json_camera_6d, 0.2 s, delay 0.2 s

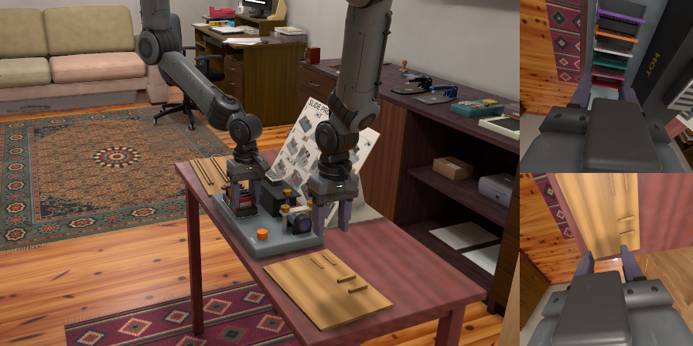R 153 117 1131, -1 92 39, 92 -14 36, 50. L -39 77 1455, -1 92 39, 92 -14 36, 49. Base. Camera 718, 1 -92 -39
{"right": {"position": [0.153, 0.117, 1.131], "rotation": [-0.386, -0.357, 0.850, 0.922, -0.144, 0.358], "gripper": 0.050}, "left": {"position": [-0.039, 0.077, 1.455], "rotation": [-0.389, -0.367, 0.845, 0.921, -0.142, 0.363], "gripper": 0.049}, "base": [0.000, 0.000, 0.000]}

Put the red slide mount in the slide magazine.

{"right": {"position": [0.153, 0.117, 1.130], "rotation": [-0.385, -0.357, 0.851, 0.923, -0.146, 0.357], "gripper": 0.050}, "left": {"position": [-0.039, 0.077, 1.455], "rotation": [-0.389, -0.366, 0.845, 0.921, -0.143, 0.363], "gripper": 0.064}, "base": [0.000, 0.000, 0.000]}
